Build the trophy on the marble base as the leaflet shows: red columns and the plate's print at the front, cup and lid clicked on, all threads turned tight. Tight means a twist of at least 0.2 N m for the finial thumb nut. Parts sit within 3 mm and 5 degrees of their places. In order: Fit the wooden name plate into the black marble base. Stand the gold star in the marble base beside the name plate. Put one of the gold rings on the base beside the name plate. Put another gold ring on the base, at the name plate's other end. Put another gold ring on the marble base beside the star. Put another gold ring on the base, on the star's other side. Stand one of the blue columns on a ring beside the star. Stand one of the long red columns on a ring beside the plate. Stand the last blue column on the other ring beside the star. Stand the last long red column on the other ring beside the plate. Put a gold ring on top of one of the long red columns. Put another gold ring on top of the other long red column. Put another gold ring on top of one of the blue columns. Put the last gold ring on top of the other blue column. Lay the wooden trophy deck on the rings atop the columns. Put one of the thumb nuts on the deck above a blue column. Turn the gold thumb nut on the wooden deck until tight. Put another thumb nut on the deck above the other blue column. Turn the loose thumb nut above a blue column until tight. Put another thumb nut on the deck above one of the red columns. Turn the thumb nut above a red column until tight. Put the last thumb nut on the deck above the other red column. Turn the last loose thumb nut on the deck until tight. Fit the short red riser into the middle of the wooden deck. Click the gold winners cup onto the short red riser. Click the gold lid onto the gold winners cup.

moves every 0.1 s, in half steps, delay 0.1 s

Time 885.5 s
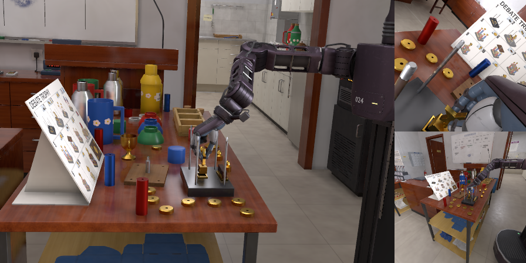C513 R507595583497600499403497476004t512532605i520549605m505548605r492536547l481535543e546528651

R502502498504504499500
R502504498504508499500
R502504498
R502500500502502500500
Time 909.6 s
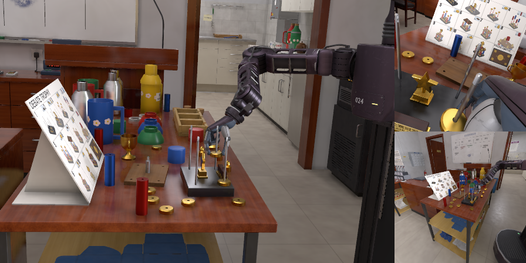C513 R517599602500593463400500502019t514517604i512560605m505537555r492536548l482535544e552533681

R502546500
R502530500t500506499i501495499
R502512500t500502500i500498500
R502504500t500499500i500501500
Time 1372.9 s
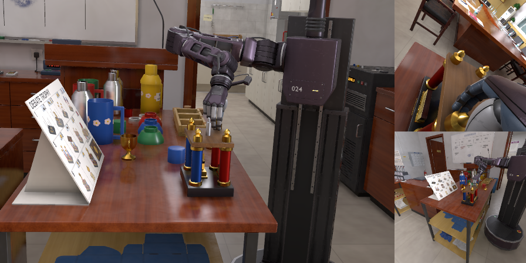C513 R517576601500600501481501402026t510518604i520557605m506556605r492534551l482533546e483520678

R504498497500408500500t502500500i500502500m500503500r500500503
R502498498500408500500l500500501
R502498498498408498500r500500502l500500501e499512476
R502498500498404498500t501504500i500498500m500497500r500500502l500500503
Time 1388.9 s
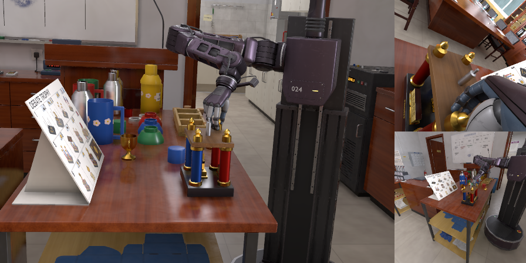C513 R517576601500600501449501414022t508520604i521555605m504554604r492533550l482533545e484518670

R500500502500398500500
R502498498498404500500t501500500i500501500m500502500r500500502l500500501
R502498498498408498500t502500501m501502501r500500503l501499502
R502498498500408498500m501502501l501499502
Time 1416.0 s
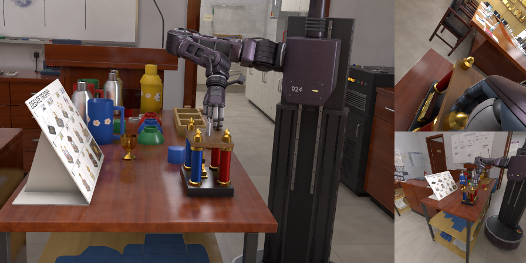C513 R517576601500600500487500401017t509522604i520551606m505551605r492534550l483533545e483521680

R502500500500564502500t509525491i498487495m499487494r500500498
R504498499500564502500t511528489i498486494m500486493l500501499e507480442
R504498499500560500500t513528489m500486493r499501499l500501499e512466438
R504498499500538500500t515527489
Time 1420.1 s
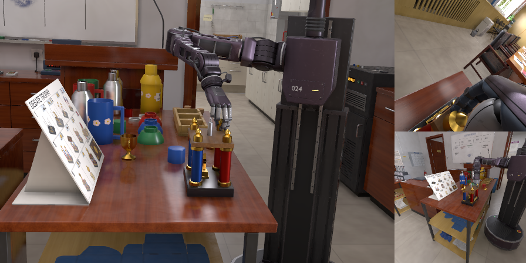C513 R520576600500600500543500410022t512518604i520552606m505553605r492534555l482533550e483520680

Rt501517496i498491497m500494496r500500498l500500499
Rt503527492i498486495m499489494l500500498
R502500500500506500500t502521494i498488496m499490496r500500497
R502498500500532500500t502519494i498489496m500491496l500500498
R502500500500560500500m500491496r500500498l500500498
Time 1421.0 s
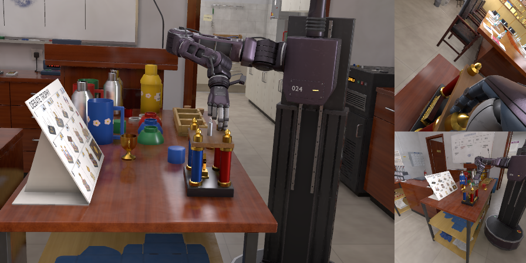C513 R520576600500600500495500400017t508522603i520549605m505554605r492534551l482534546e483520678

R498498498500582500500t512524492i497489496m499485493r500501498l500500498
R498498498500576502500t513526490i497488495m499484492e516470425
R498498500500550502500t515526490l500501499
Rt516527490m501487494r499501499
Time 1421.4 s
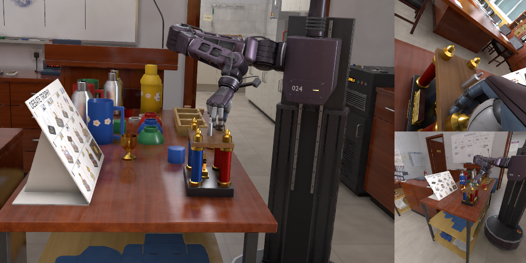C513 R520577600500600500447500415015t504523603i520549605m504552605r492534548l482534544e485516665

hold
Rt517526490i496486494m502489495
hold
Rt509514496i498492497m500494497
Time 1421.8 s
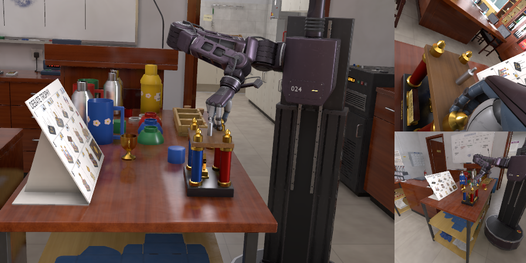C513 R519576600499600499436499423014t506523603i521550605m504550604r491535548l482535543e485515662

Rt500501500i501499500m499500500
Rt500498500i501502500m499502500
Rt501496500i501504500m499504500
R504500499t504495500i500509500m500506500r500500501l500500501
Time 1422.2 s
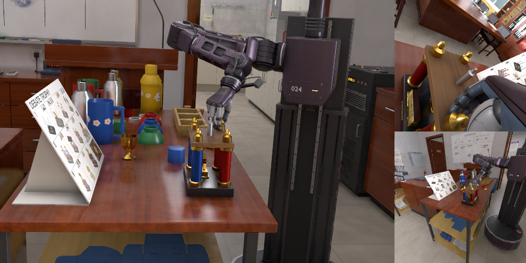C513 R519576600499600499436499423018t504521603i521551605m504553605r491535548l482535543e486514662

Rt507496501m501507500l501498502
Rt506498501i499505500m501505500r500499505l500498504
Rt504501501m501502500r500499504l500499503
R502500502500488500500
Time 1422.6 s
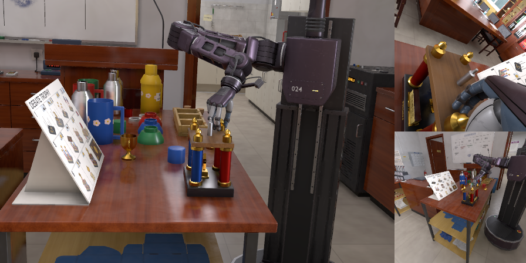C513 R519576600500600500436500423031t510516604i521560605m504560605r491534550l482533545e486514662

R502500502500464500500t501502500r500500502l500500501e492504540
R502498502500444500500t501501500l500500501
R502498502500436500500r500500502l500500501
R502498500500436500500r500500502l501500501
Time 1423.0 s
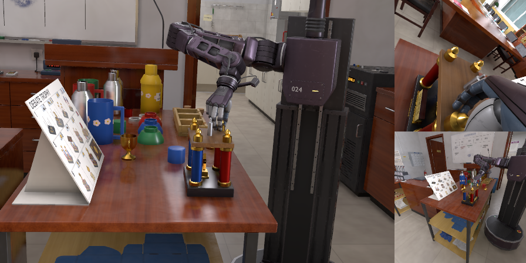C513 R519576600500600500460500408030t512518604i520560605m505560605r491534553l481533548e484515669

R502500500500438500500l501500501
R502500500500438500500l500500501
R502500500500436500500l500500502
R502498500500450500500
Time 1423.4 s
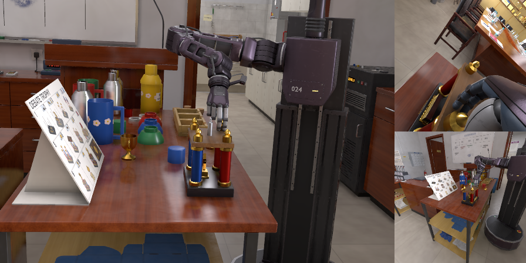C513 R519576600500600500499500400029t512518604i520560605m505560605r491534555l482533549e483518678

R500498500500476500500
hold
hold
R502500500500500500500
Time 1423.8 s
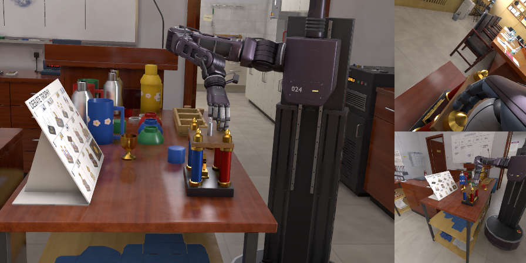C513 R519576600500600500521500402029t512518604i520560605m505560605r491534555l482533550e483519680

Rt500505500i500495500m500496500
hold
Rt500499500i500495500m500496500
Rt500499500i500495500m500496501
Ri500495500m500496501
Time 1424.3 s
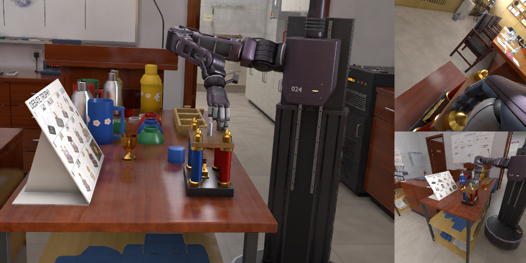C513 R519576600500600500521500402024t512519605i520554605m505556605r491534555l482533550e483519680

Ri500494500m500495500
Ri499500500m500494500
R502500502m501496500
Rt501513497i499493497m500495497l500500499
Rt502523494i498487496m500491495r500500497l501500498
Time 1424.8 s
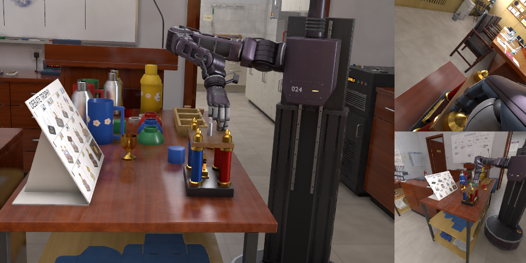C513 R519576600500600500521500402021t512518605i520552606m505551606r491534555l482533550e483519680

Rt503531489i497483494m499486492
Rt502522493i498488496m499490495l501500498
R502498500500514500500t501520494r500500498l501500498
R502500500500538500500r500500498
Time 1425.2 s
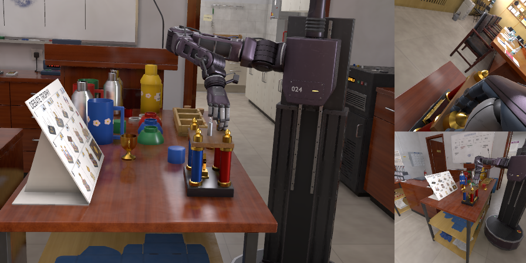C513 R519576600500600500520500402017t513521604i520551606m505551605r492534552l482533548e483519680

R502500500500556500500r500500498l500500498
R502500500500562500500
R502498500500562502500t506520494m500489495r500500498l500500498
R500498500500564502500
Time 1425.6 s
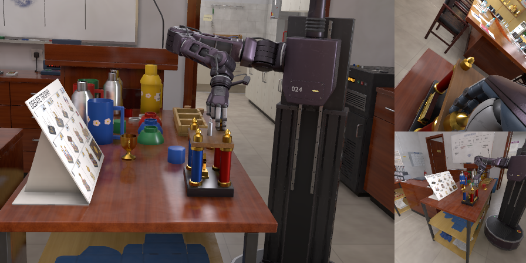C513 R520576600500600500481500402016t507522604i521550605m504552605r492534550l482533546e483519677

R500500500500564500500t510522493i496488496m500487494r500501498l500501498
R500500500500564500500t513525491i496488495m500486493e512476438
R502498500500550500500t514527489i496485493m500486492e514468446
Rt515527489m499486493r500501499l500501499
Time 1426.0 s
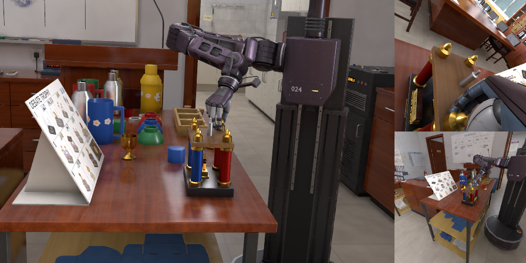C513 R519577600500600500441500420014t505523603i520549605m506551605r492534548l482534543e484516666

R506498501500508500500
R504498501500502500500t518528489
hold
Rt515521494i498489496m499489495r500501500
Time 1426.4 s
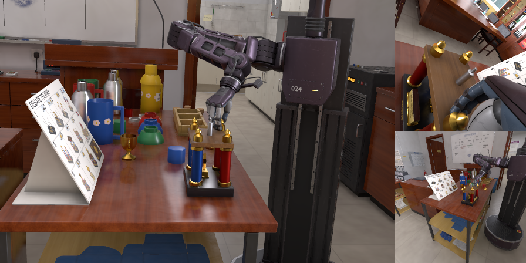C513 R519577600500600500436499423014t504523603i520549605m505551605r492535547l482535543e486514662

Rt506507499i499496499m500496499
Rt500499500i500501500m500501500r500499500
Rt500497500i500503500m500503500r500499500
Rt501495500i500505500m500505500
Rt506489500i499515499m500513499r500500503l500499503
Rt508491501i499512500m500510500r500499503
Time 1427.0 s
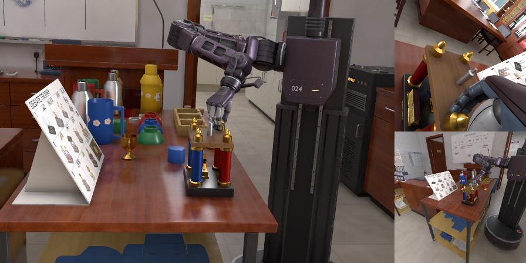C513 R519576600500600500436500424020t503520603i520552605m505554605r492535547l482535543e486514662

Rt507497501r500499506l500499505
Rl500500503
Rt502503500l500500502
Rr500500502l501499502
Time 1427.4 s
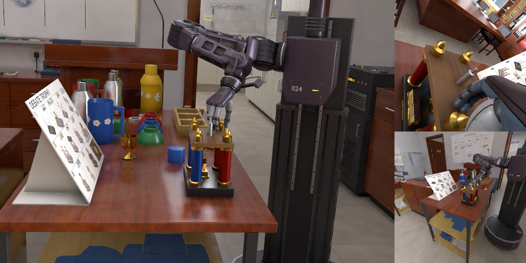C513 R519576600500600500435500424039t511513604i519564605m505564605r492534553l482534548e486514662

Rt501501500l501499502
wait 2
R504456499e504470511
R504416499500496500500e507452525
R504408501500480500500e501466545
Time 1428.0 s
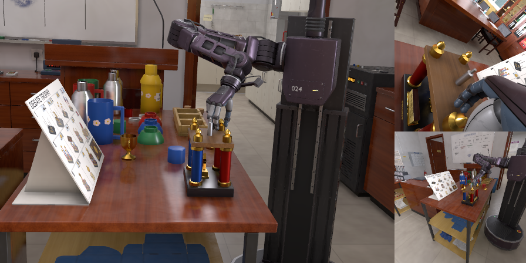C513 R519573600500600500435500424037t512515604i519564605m505564605r492534555l482533550e486511663

R502428502500464500500e496486554
R500456500500452500500
R502480500500444500500
R502494500500442500500
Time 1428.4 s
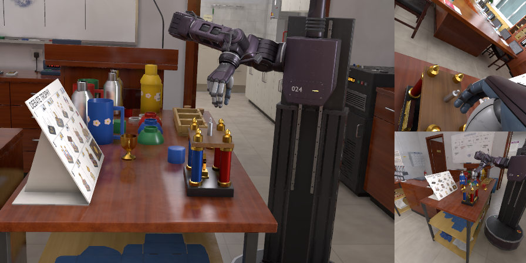C513 R519558600500600500454500411037t512515604i519564605m505564605r492534555l482533550e486507673

R502498500500444500500
R502500500500464500500
hold
hold
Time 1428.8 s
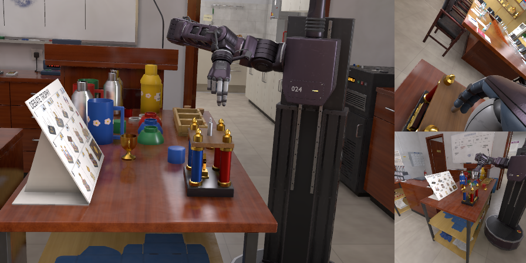C513 R519557600500600500489500401037t512515604i519564605m505564605r492534555l482533550e484512680

hold
hold
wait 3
B497499497
R502500500 B489494489
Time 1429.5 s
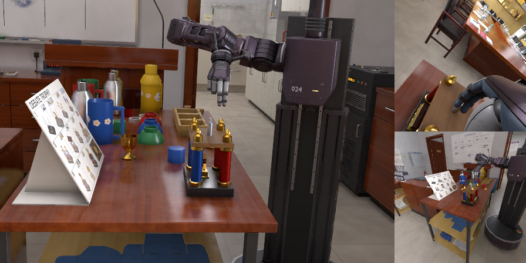C513 R519557600500600500490500401037t512515604i519564605m505564605r492534555l482533550e484512680

R503500504 B478488477
B467483466
B458478456
B451475449
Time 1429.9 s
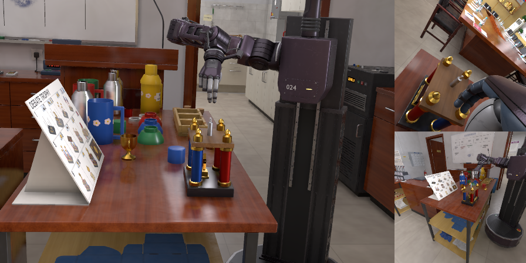C513 R512558620500600500482500402037t512515604i519564605m505564605r492534555l482533550e483512698

B446473445
B445473444
B447474445
B450475447
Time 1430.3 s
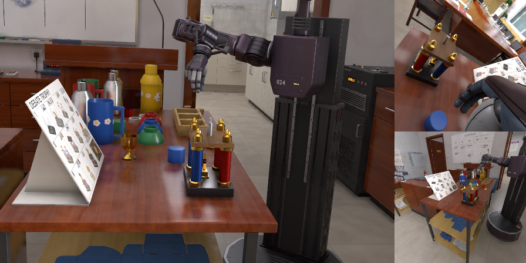C513 R501558663500600500465500406037t512515604i519564605m505564605r492534555l482533550e485512743

B457478454
R501500496 B465482463
B476487475
B486493486
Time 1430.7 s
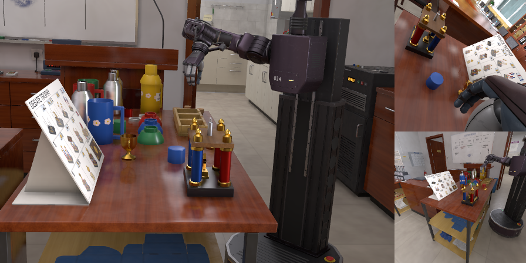C513 R498557697500600499453500412037t512515604i519564605m505564605r492534555l482533550e493512780

hold
hold
hold
hold
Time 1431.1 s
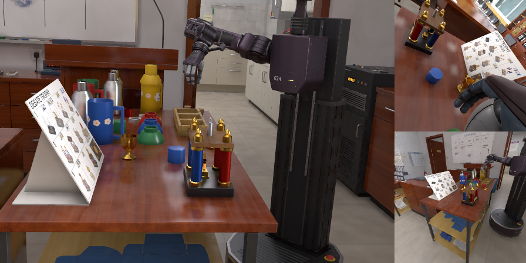C513 R498558699500600500452500412037t512515604i519564605m505564605r492534555l482533550e496512787

hold
hold
hold
R464512523500520500500t500499500
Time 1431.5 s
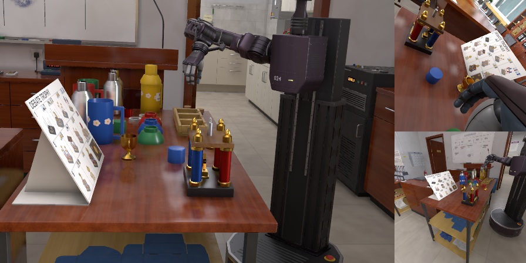C513 R498558700500600500452500412037t512515604i519564605m505564605r492534555l482533550e496512787

R427526551500538498500i500501500m500501500
R411532567498548498500
R411534565498548498500t500499500m500501500
R412532562498548498500m500501500
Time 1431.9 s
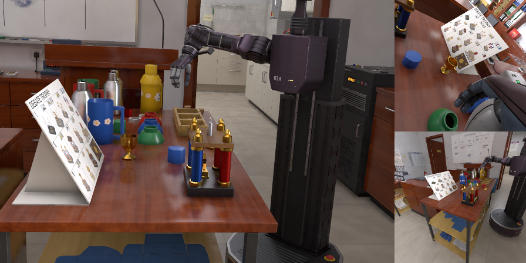C513 R483563710501600498431500428039t512514604i519565605m505565605r492534555l482533550e498519794

R411532563500548500500t500498500i500501500m500501500
R413532564500548500500m500501500
R413534566498550500500i500502500m500501500
R418534571498550500500m500501500
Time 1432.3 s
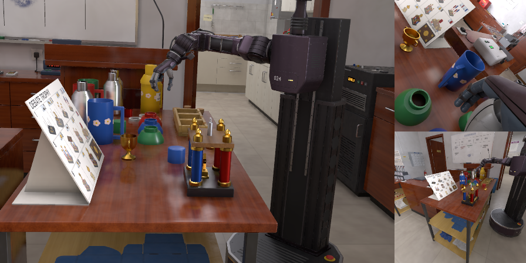C513 R466569722502600497412500452041t512512604i519566605m506566605r492534555l482533550e501525801

R421532575498550500500t500499500m500502500
R426532580498550500500m500501500
R433532585498552502500t500498500i500501500m500501500
R438534590498552502500
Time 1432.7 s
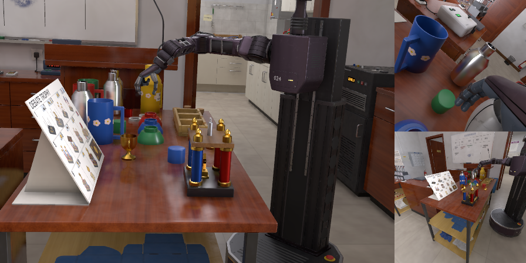C513 R449576737501600494401501486043t512512604i519567605m506568605r492534555l482533550e503528804

R443534593498552502500i500502500m500501500
R450534596498550502500m500501500
R456532598498550502500t501499500m500502500
R463532601498550502500
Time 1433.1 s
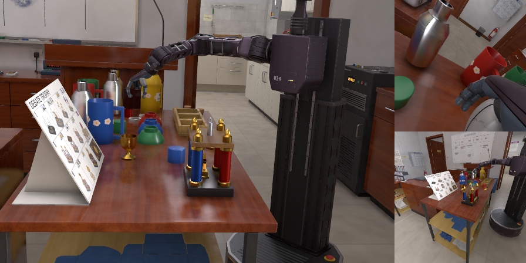C513 R435584759498600493404500527046t512510604i519569605m506569605r492534555l482533550e505530806

R467530602498550502500t500498500i500501500
R472530604498548502500
R474532605498548502500i500502500m500501500
R476532605498548502500
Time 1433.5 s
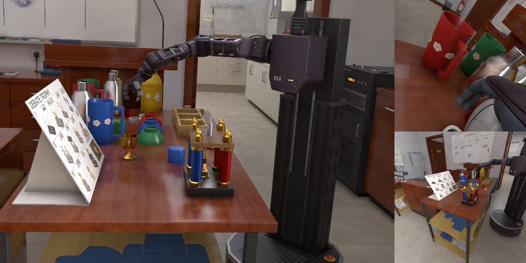C513 R428591781495600492420500559049t513509604i520570605m506570605r492534555l482533550e505531807

R476530605498548502500t500499500m500501500
R474530605500548502500m500501500
R477528598501546504500
R485516558501528504500
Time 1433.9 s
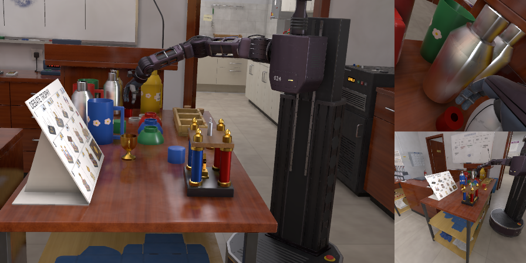C513 R422598804491599493445501583051t512508604i520571605m506571605r492534555l482533550e503531803

R496504521
hold
hold
hold
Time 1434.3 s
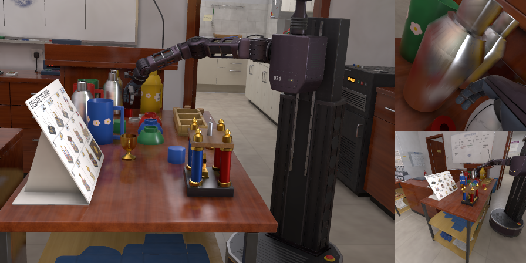C513 R420600809489599494452500588051t512508604i520571605m506571605r492534555l482533550e500532800

hold
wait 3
R501522496
R501546496
R501550496
